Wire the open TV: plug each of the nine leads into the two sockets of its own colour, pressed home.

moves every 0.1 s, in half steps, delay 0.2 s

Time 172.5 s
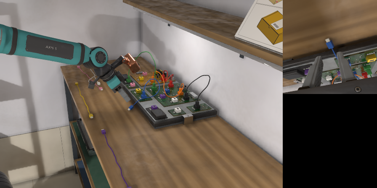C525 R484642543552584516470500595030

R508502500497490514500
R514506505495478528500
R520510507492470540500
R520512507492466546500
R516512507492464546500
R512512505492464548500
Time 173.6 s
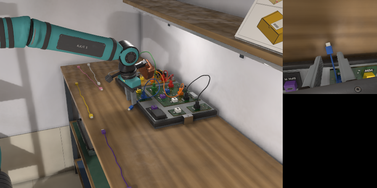C525 R489647545501599517441487580030

R496528504
hold
R498508502500500498470
hold
hold
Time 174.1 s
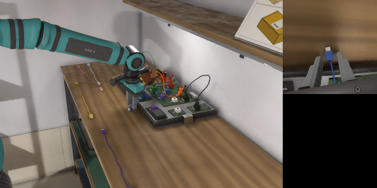C525 R488653546497599516439485578013

R498498500500500500500
hold
hold
hold
R508476502502502494500
R524452509505504486500
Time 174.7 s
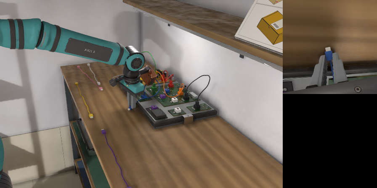C525 R488653546497599516439485578013

R555426521507510474500
R586412533508516462500
R612400542511522450500
R624394546513526443500
R632394549517528439500
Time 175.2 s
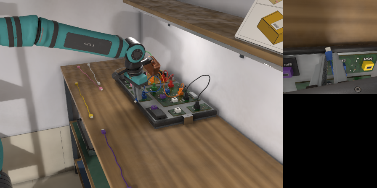C525 R500640550515597520443492582013

R636404549521530439500
R639434553521526447500
R637472553520522455500
R620514548516518469500
R598544539511512479500
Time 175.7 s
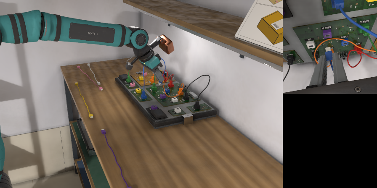C525 R526625560552582524458500591013

R563560523505508490500
R535562512
R514544505
R504524502500502500500
hold
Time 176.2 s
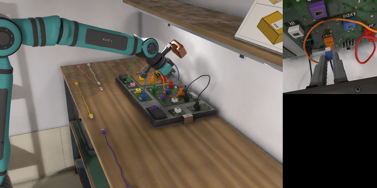C525 R540635565560576524463500593013

R498500500
hold
hold
R496504502500500500507
R494512508
R487514527
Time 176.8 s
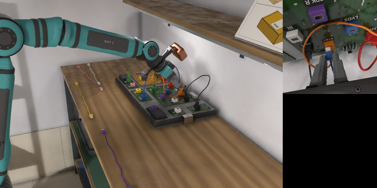C525 R540636565560577523464500593013

R480510547
R471504565
R468500570
R475500553
R487504527
